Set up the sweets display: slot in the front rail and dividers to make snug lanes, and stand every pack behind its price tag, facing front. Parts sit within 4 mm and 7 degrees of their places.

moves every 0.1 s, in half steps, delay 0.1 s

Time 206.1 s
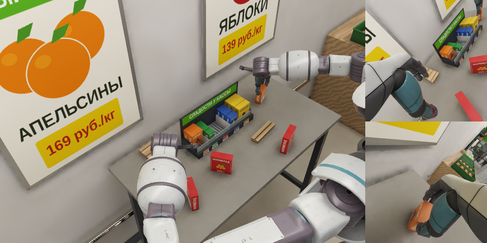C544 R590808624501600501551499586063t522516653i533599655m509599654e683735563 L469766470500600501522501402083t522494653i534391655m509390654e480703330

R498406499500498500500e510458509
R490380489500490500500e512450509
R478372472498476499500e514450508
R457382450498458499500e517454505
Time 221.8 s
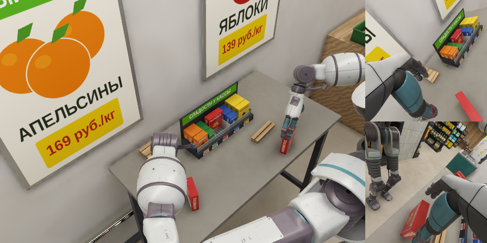C544 R608796536499600500447500415116t521490653i533626655m510626655e728726550 L469765470500600501522501402083t522494653i534391655m509390654e480703330

R496532499t500508500i500493500m500494500
R496542499t500510500i500491500m500491500
R498540499500502500500t500510500i500490500m500489500
R499528498t500511500i500490500m500489500
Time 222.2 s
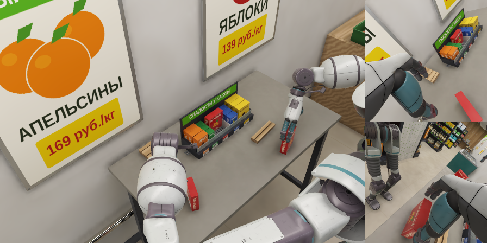C544 R608801535500600500447500415102t522497653i533619655m509621655e727728550 L469766470500600501522501402083t522494653i534391655m509390654e480703330

R501514498500500500500t499500500i500495500m500489500
Rt500507501i500500501m499500500
R500504500t500516502i500497501m499497500
Rt501525501i500493501m500495500
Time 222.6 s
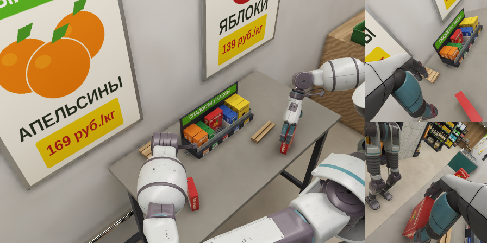C544 R608804535500600500446500416095t521498653i533614655m509613655e727729550 L469765470500600501522501402083t522494653i534391655m509390654e480703330

R500504500t501524500i500491500m500491499
Ri499490500
R496496499
R485482500500502500500m500490500
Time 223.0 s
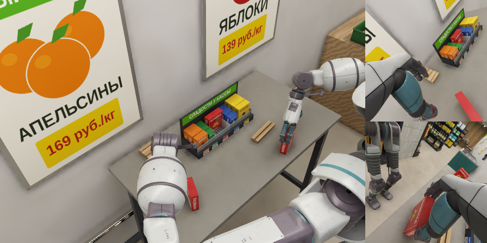C544 R608804535500600500446500416092t521502653i533615655m509615654e726729550 L470766470500600501522501402083t522494653i534391655m509390654e480703330

R459468508500504500500
R421458517500508500500e441508528
R389456523500512500500e411516539
R369460526500516500500e392520540
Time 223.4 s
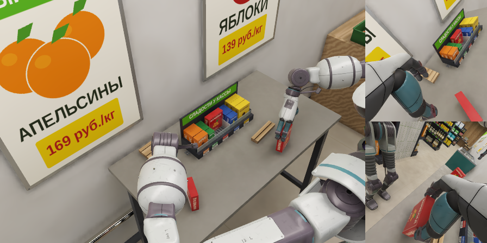C544 R600799537500600500444500417093t521503653i533615655m509616654e721730553 L470765470500600501522501402083t522494653i534391655m509390654e480703330

R362468528498516499500e385522536
R360468530499516502500e380516531
R360470530501516502500e378512524
R361472528501516502500e377508520
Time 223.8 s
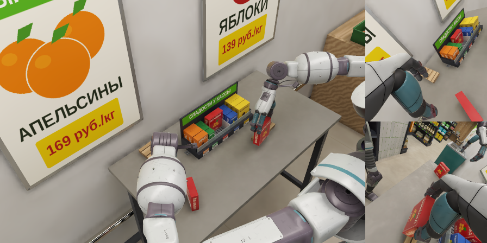C544 R573792542501600499436499424093t521503653i533615655m509616654e697734561 L469765470500600501522501402083t522494653i534391655m509390654e480703330

R363472526501516502500e381504514
R369478526501514502500e386502510
R393488522501512502500e406500503
R428496516501510502500
